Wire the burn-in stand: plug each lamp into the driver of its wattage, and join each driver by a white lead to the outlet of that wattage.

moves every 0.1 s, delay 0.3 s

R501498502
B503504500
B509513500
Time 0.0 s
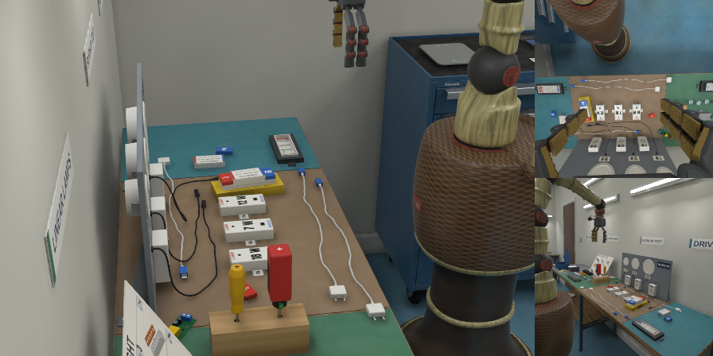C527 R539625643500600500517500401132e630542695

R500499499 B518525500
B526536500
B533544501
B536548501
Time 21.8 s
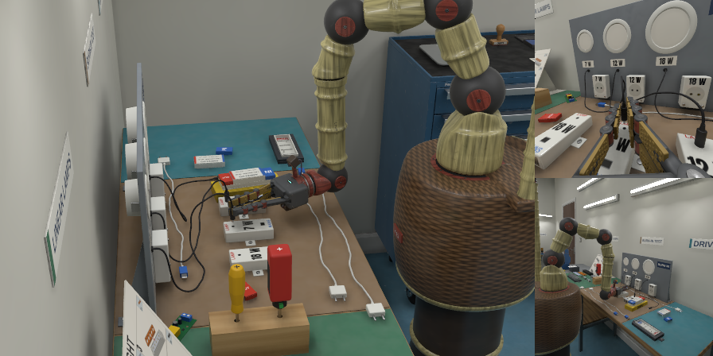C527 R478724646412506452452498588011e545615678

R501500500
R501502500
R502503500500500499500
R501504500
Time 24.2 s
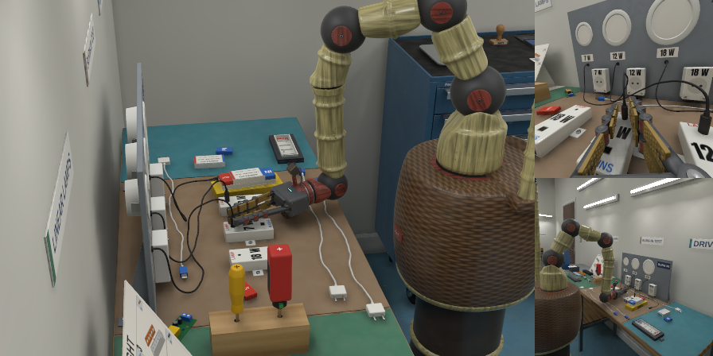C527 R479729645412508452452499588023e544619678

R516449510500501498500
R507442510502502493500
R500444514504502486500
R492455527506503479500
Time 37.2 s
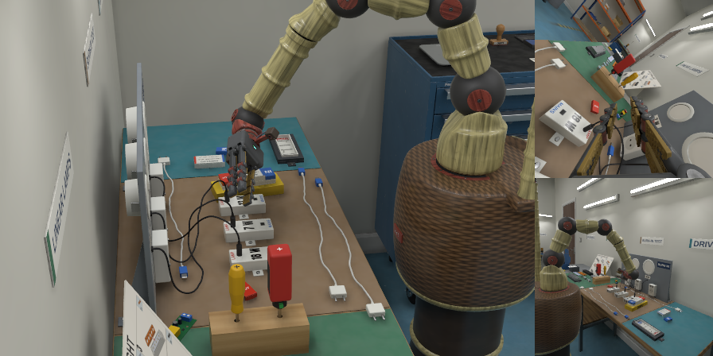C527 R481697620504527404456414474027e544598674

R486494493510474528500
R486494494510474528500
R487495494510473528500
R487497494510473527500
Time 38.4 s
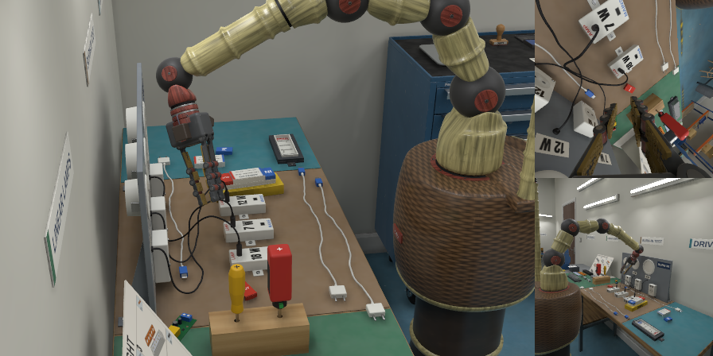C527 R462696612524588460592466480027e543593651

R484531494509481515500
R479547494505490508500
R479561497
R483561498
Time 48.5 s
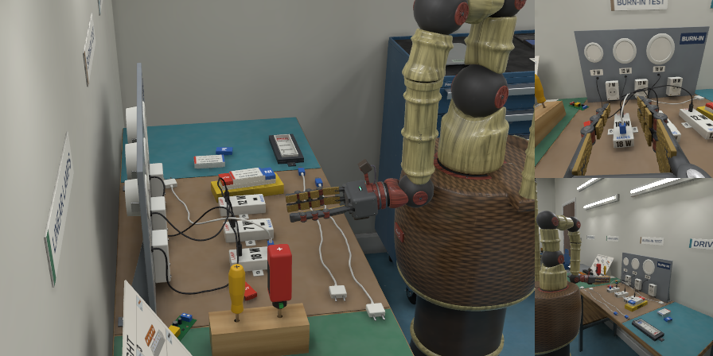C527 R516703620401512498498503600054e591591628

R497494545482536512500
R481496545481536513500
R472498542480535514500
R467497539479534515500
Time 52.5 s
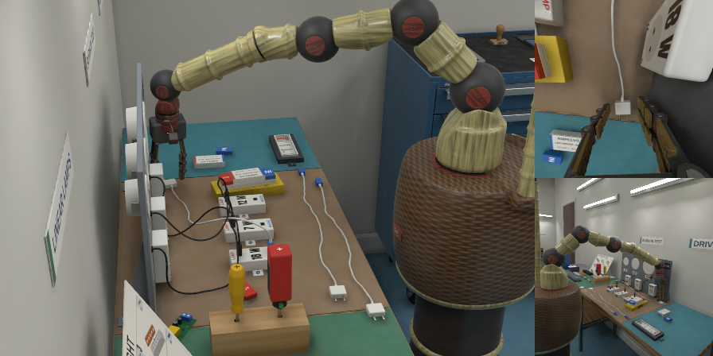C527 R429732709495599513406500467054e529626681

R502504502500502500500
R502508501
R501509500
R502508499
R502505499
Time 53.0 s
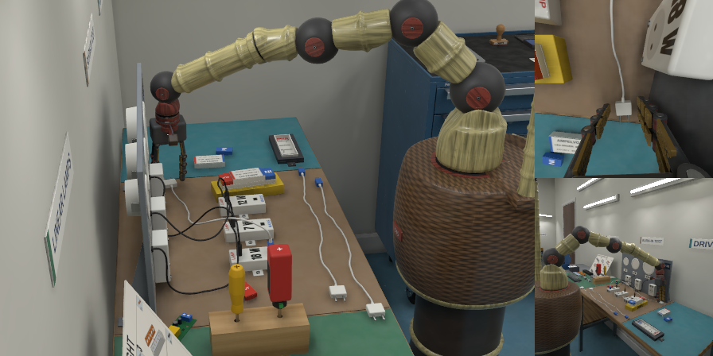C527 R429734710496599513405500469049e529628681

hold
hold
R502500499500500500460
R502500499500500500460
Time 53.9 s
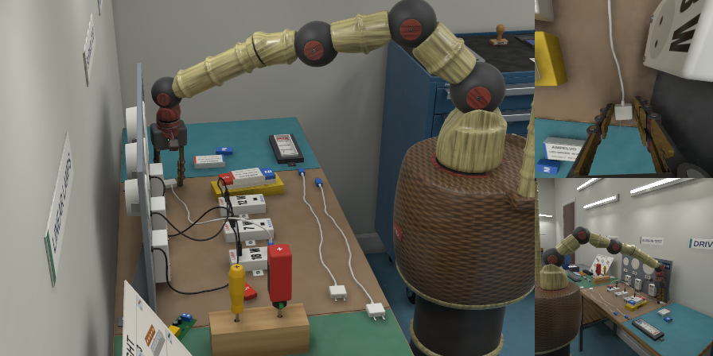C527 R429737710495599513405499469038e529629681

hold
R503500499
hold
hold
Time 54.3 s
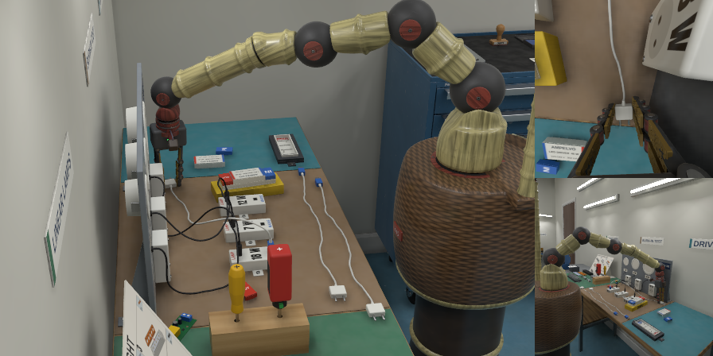C527 R428737710495599513405499469034e528629681

hold
R507487498
R512475496500497500500
R515467490500485501500
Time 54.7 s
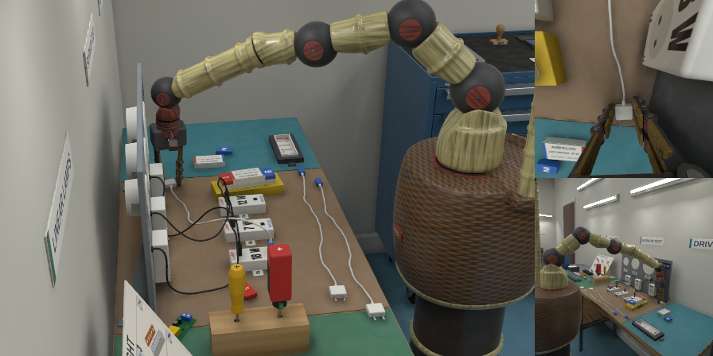C527 R429737710495599513405499469033e528629681

R518471484500472500500
R518479480500465499500
R516486480500463499500
R515490480500462500500e513487494
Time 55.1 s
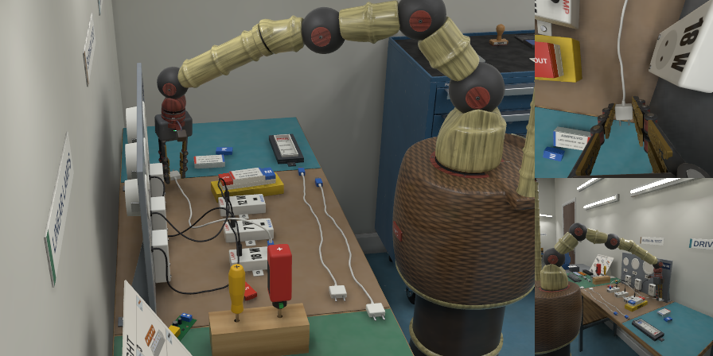C527 R434727707492599512414499450033e535617679

R515491479500462500500e514490494
R516491478500462500500
R515491477500462500500
R513493475500462500500
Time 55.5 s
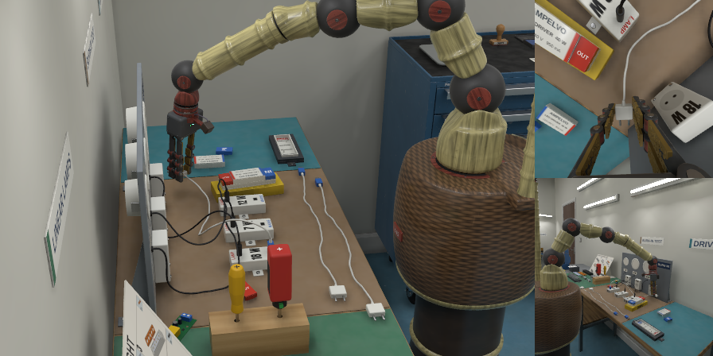C527 R440723698487599506452500412033e543608676

R510495474500464499500
R501497476500475499500
R494500480499488500500
R494501488
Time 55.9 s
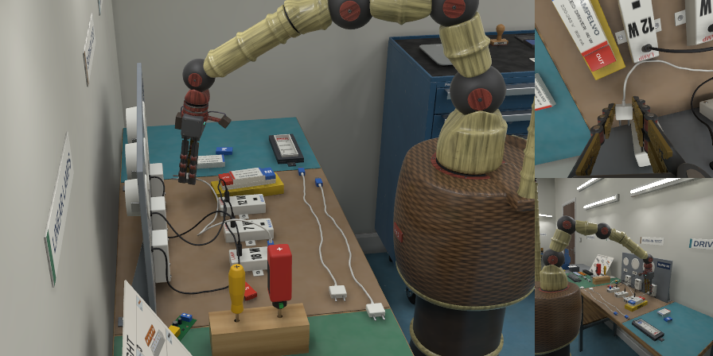C527 R445721688486599499504500400033e548603674

hold
hold
R502497500500500500500
hold
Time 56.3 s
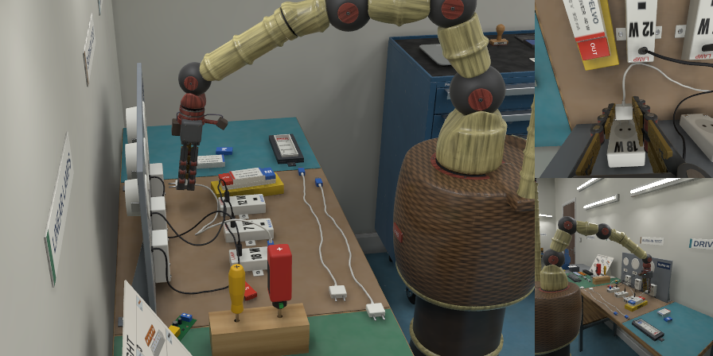C527 R443721682486599497515499401033e546604672

hold
R499499499
R497498499501499500500
R496498499
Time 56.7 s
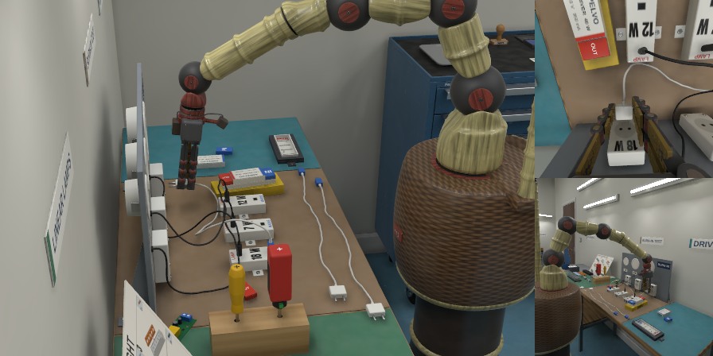C527 R443721683487599497515499401033e546604672

R496498498
R495498498
R495498499
R495498499
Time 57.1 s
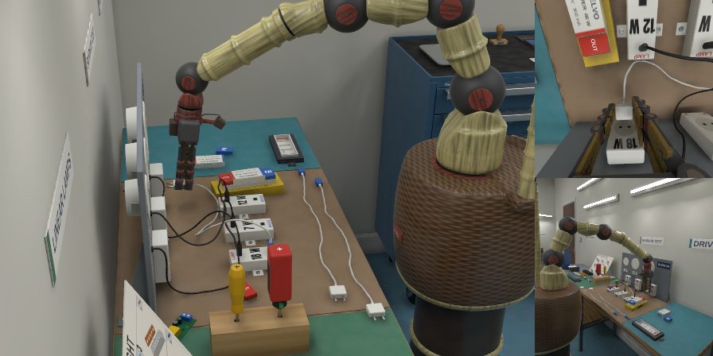C527 R441721682487599498516500401033e544605672

R495498499
R495497499500500501500
R494498498
R492498498
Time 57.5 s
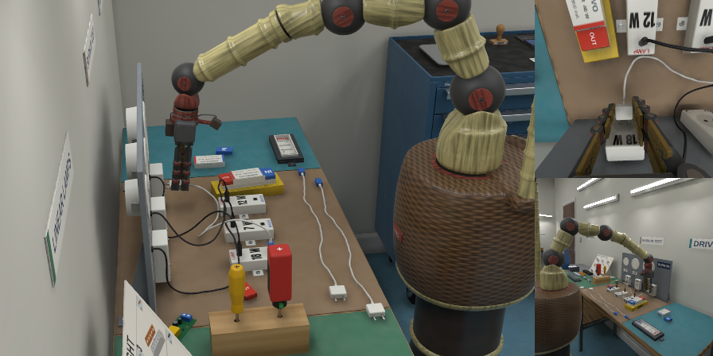C527 R439721682487599498516500401033e542607672

R491497498
R491497498
R491498498
R489498498
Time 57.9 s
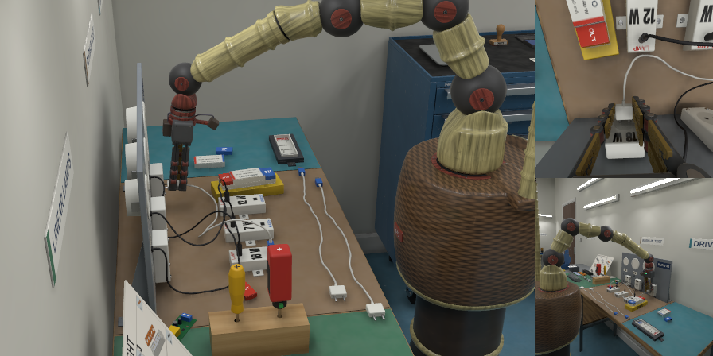C527 R437721682487599498516500401033e541608672

R488498497
R486498497
R484498497
R483498497
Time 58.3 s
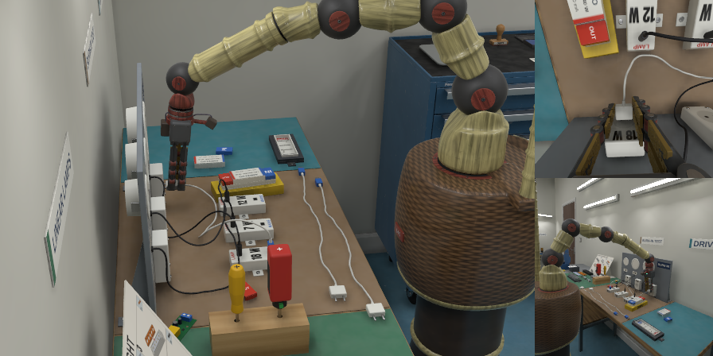C527 R436721682489599498516500401033e539610672

R484498497
hold
R484497497
hold
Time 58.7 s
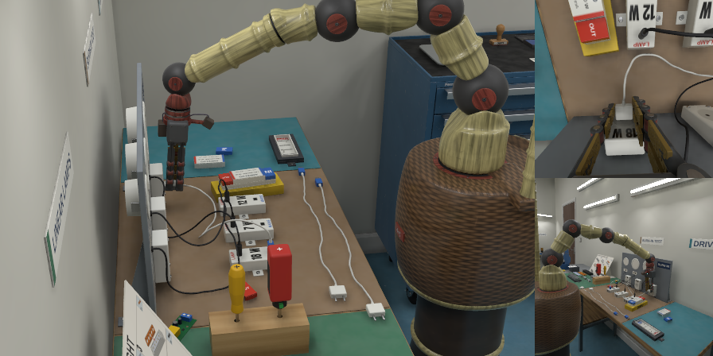C527 R435721681490599498516500401033e537612672

hold
R492498498500500505510
R499498498
R500498499
R500498498
hold
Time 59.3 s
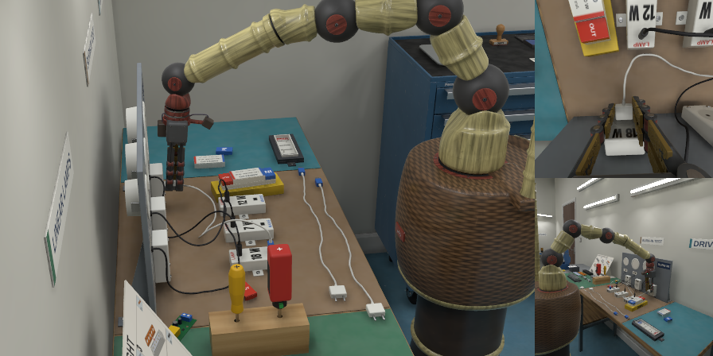C527 R435721681489599498516500401033e538610671

R503494499500500501505
R505482500
R508468501500501501491
R515453505500503501500
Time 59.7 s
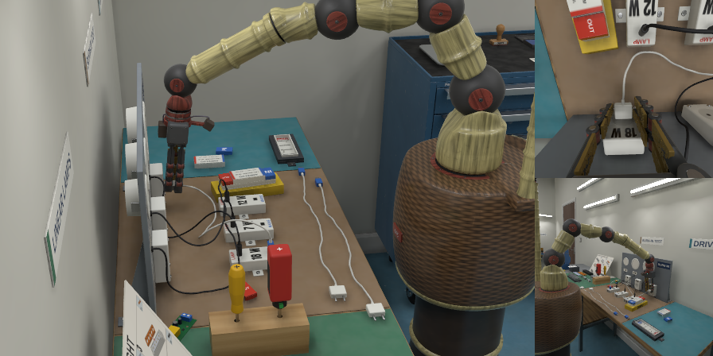C527 R435722681487599498516500401044e540609671

R525446510500507500500
R536450518500515500500
R546462524499523499500
R554476528499527499500
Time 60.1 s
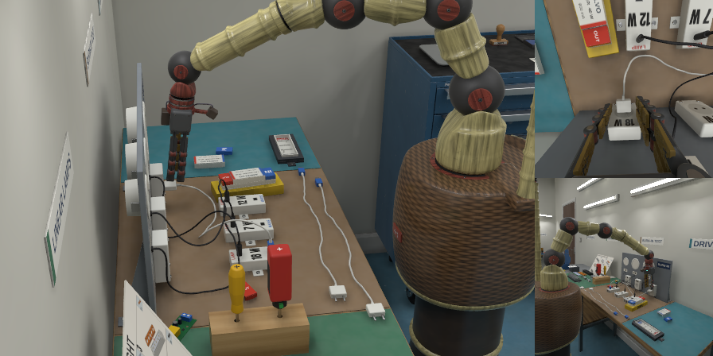C527 R439708682486599499513501401047e548597671

R557485530500529499500
R559493532500530498500
R558497532500530498500
R559499532500530498500
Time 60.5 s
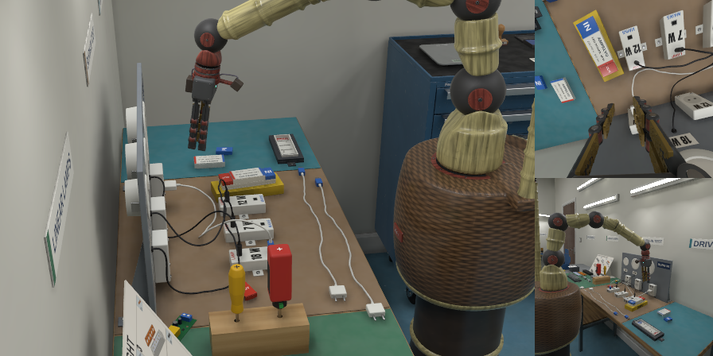C527 R458694692485599502481499402037e567583673

R559500532500530499500
R559502532500530499500
R558507532501530498500
R555518530500530498500
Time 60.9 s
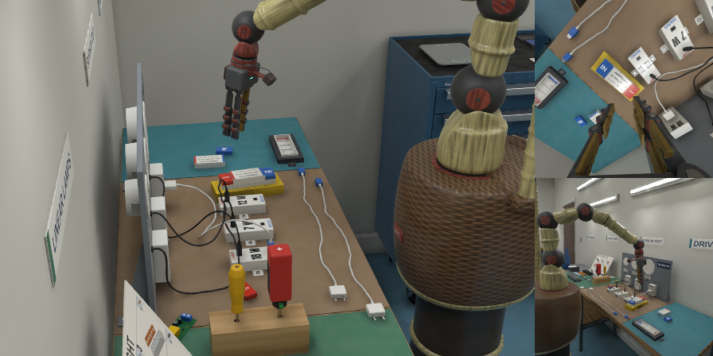C527 R482692705488599508442499419037e583576674

R550530528500530499500
R543543523500530499500
R536550519501529499500
R529556516501524499500
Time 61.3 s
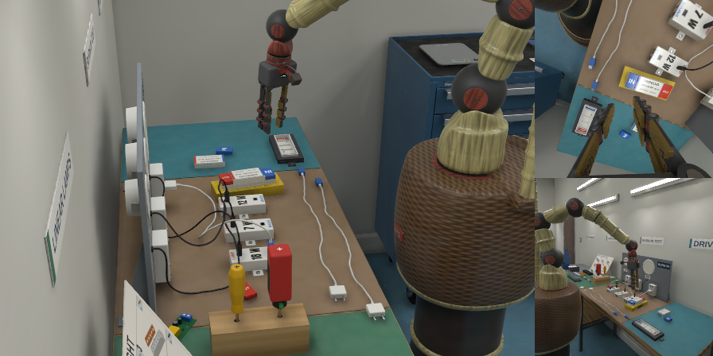C527 R505698718492599511414499450037e593574675

R524557513501517499500
R517548508500509499500
R509533503
R503516500
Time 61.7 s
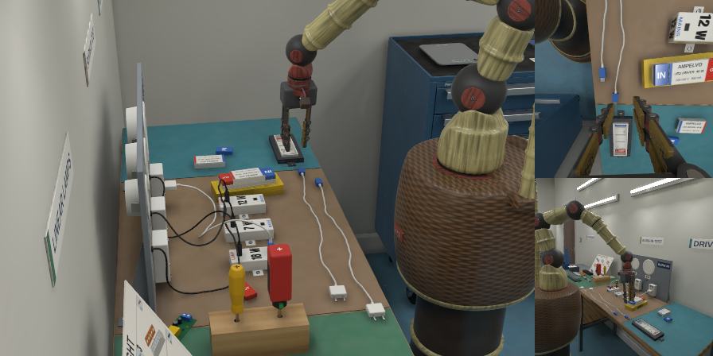C527 R519719725498599513401500485037e589582680

R502505499
hold
hold
hold
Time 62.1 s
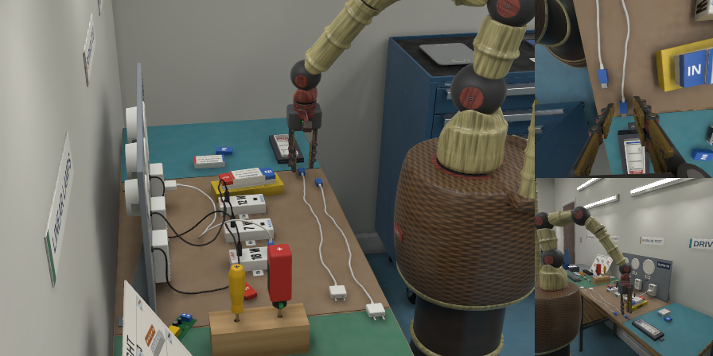C527 R522732727499599513401500489037e585586683

hold
hold
R501498500
hold
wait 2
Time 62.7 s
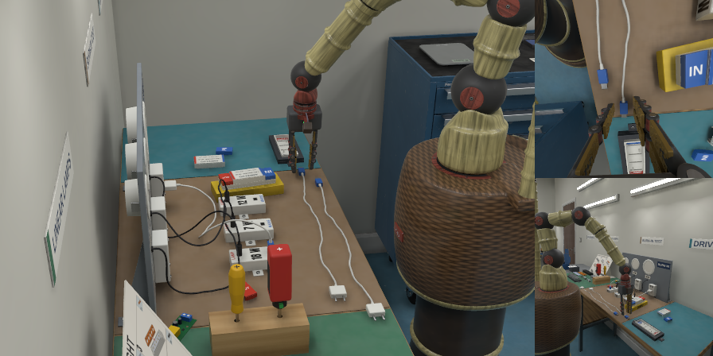C527 R522732727499599514401500489037e585586683

R501502499501501501487
R501506499501502501500
R501509499
R501509499
R501508499
R501506500
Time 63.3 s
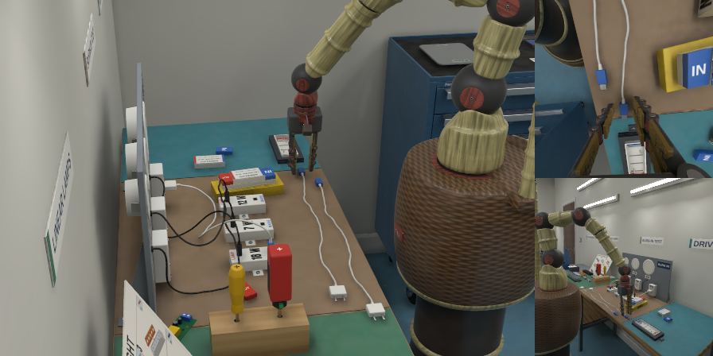C527 R522734727498599514400500491032e584587683

R501503500
R502501500500500500475
hold
hold
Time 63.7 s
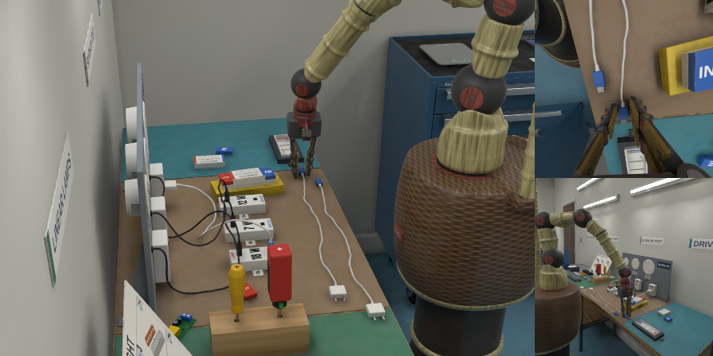C527 R521737727498599514400499491024e583589684

hold
hold
hold
hold
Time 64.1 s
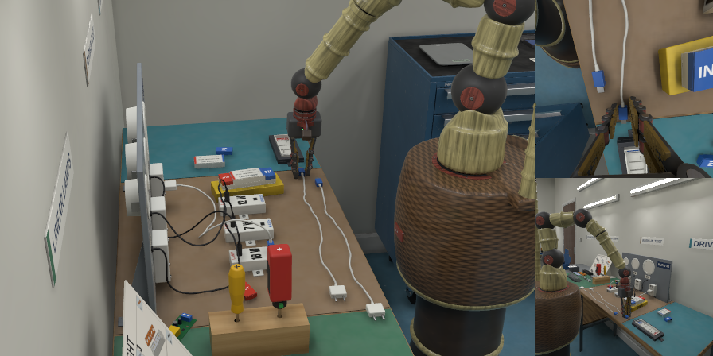C527 R521737727498599514400499491018e583589684

hold
hold
hold
hold
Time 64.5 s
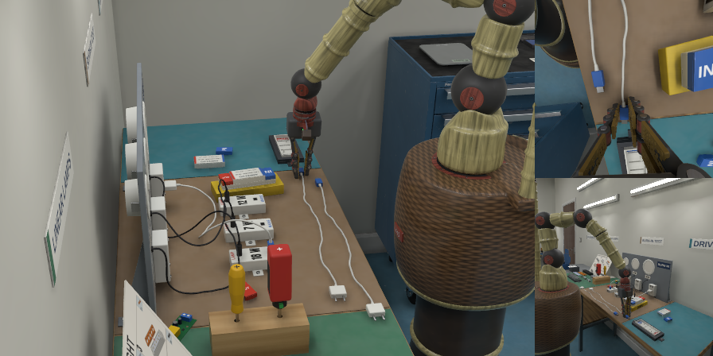C527 R521737727498599514400499491017e583589684

hold
R502486498
R502472497499502500500
R499460494491508507500
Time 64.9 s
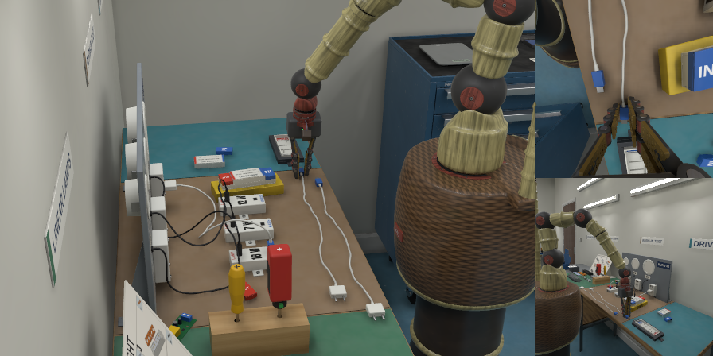C527 R521737727498599514400499491016e583589684

R498459490482515513500
R495461487476520518500
R494465485474522520500
R493469483473522521500
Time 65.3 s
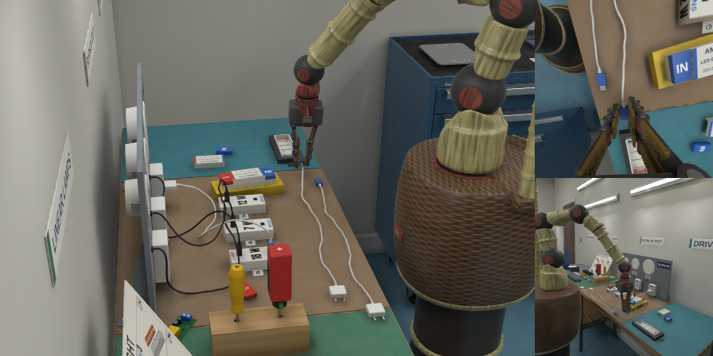C527 R521724725490599503401490503016e591581683

R492471482474521520500
R491474484480516516500e516501497
R493479486487511511500e510498497
R497488491493506505500
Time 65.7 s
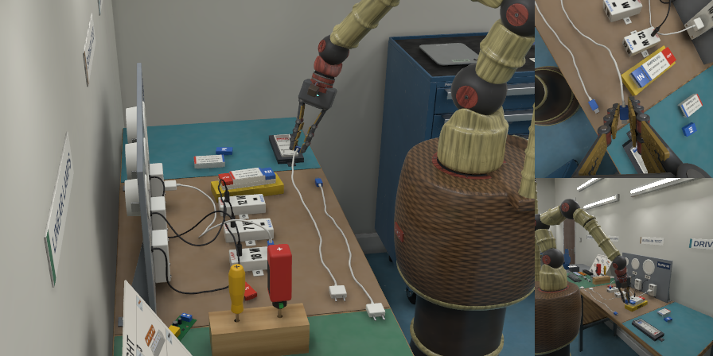C527 R518711718460588476413471540016e602579682

hold
R501498499
hold
hold
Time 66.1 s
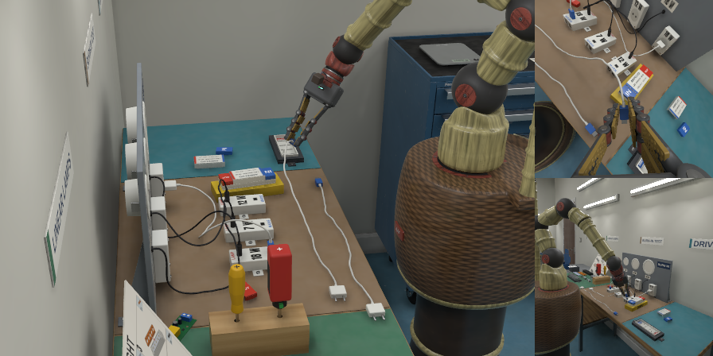C527 R516706715449581471421468552016e605578681

hold
hold
R502499498
hold
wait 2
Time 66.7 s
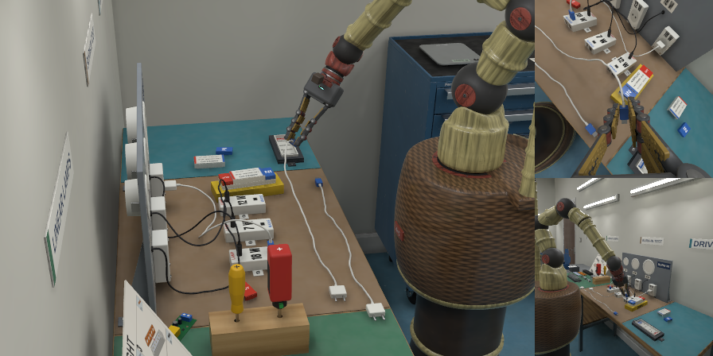C527 R516706715449581471421468552016e605578680

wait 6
B500501500
B499509500
B497523500
B495538500
R503496495501500501500 B494547500
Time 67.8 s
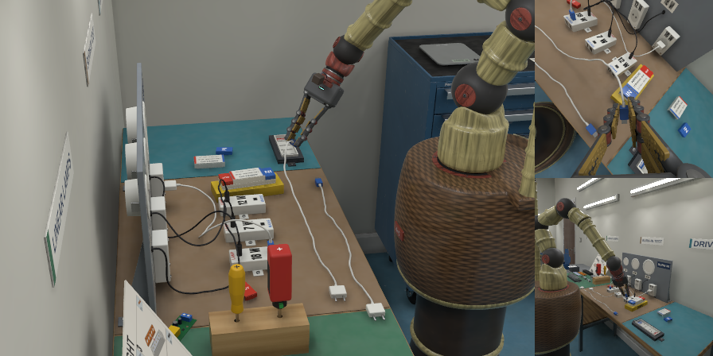C527 R516706714449581471421469552016e605578679

R502497497 B494550500
B495547500
B496537500
B497523501
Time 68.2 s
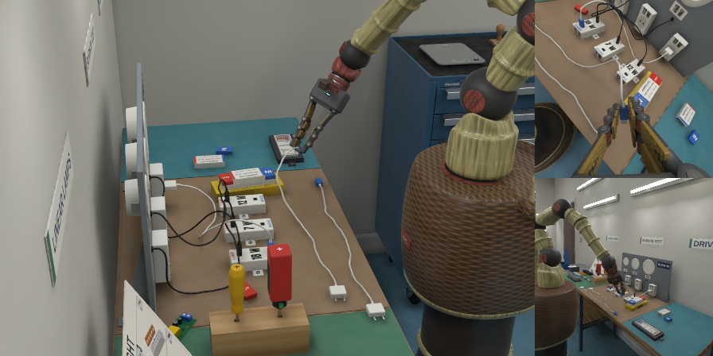C527 R522706698448581471421468552016e611578661

hold
hold
hold
hold
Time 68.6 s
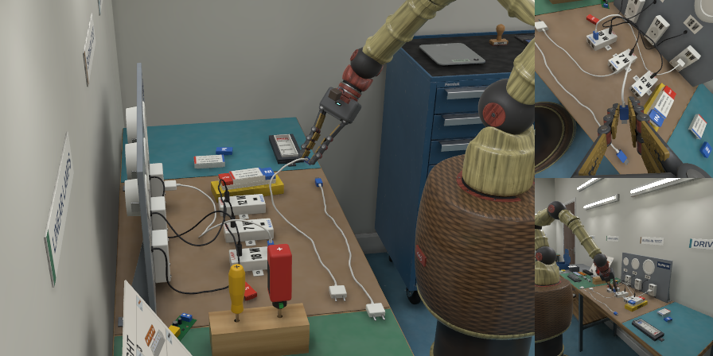C527 R525706685448581471421468552016e613578652

hold
hold
hold
hold
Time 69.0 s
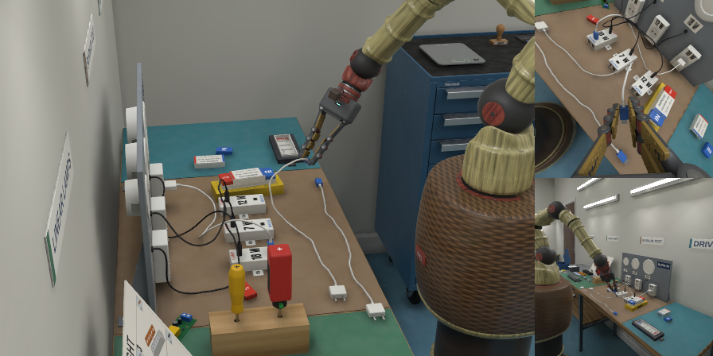C527 R525706686448580471421468552016e614578652

R493495489497503503500
R484493477493506506500
R478493466486512511500
R500497500500500501500
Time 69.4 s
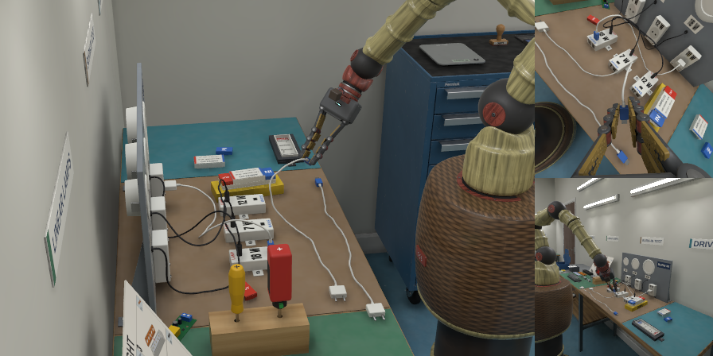C527 R525706685448580471421468552016e614578651

hold
hold
R501497500500500500500
hold
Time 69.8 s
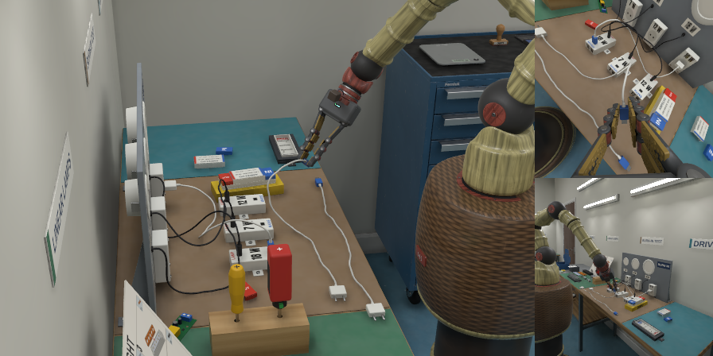C527 R523706683446579470422468554016e614578651

R501499499
R501499499
hold
hold
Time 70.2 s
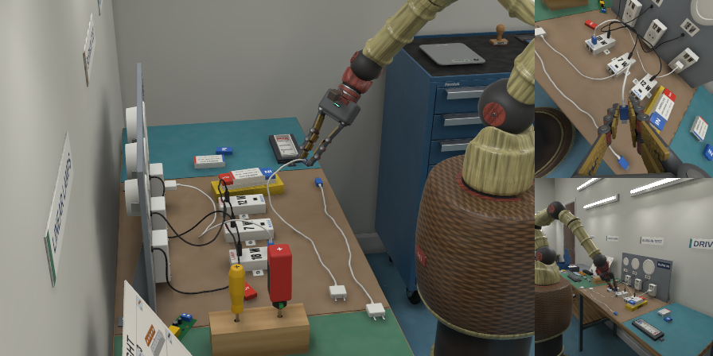C527 R523706683446579470422468554016e614578651

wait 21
R498498500
R494500500
R490502499
R487504499
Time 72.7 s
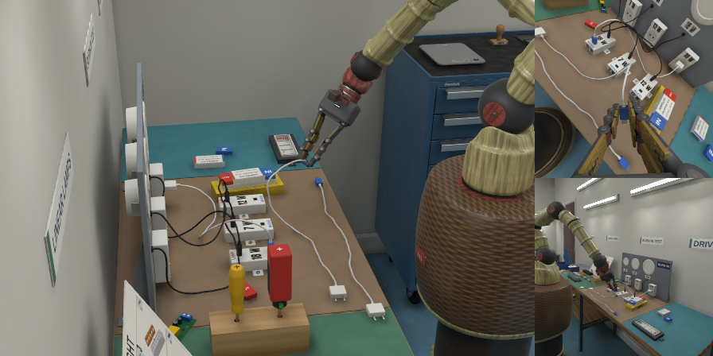C527 R523706683446579470422468554016e614578651

R484504499
R482506499
R481506499
R482506498
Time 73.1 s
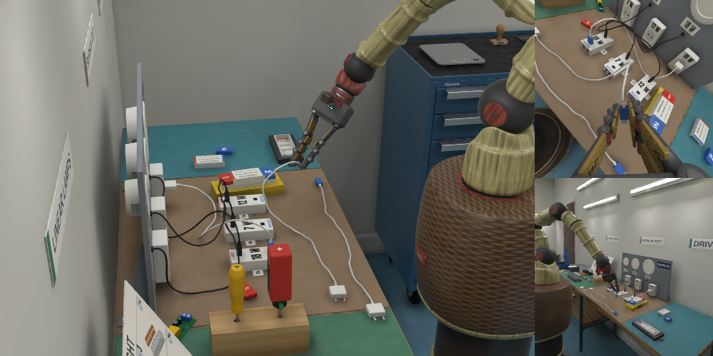C527 R517708683447579470422468554016e610580654

R485504499
R489502499
R495500499
hold
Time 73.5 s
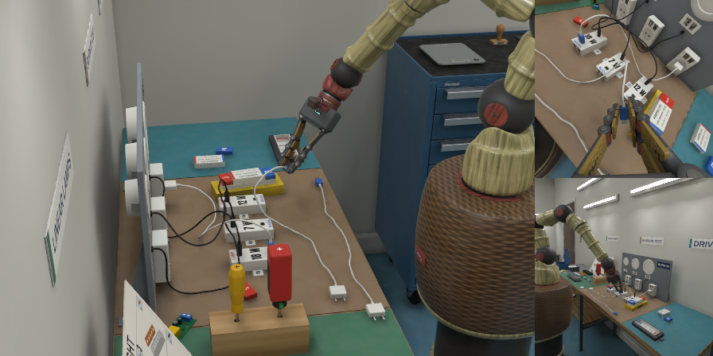C527 R509711683447579470422468554016e604583656

hold
R497495491
R492492481499501501500
R489490474495505505500
